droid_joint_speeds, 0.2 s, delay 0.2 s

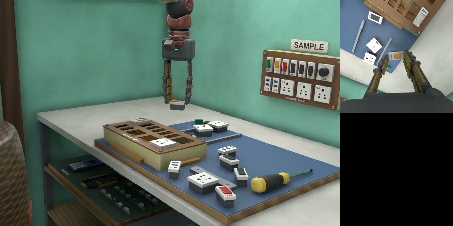R joints -30 28 26 73 0 52 -28, 619 335 125, 1 1 -100, -84 54 -1, 47. Torso joints 218. Camera 304 -818 380, 24 94 -25, 97 -24 2

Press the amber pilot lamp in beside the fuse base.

[0.02, -0.29, 0.13, 0.33, -0.02, -0.16, 1.82, 0.71, 0.000]
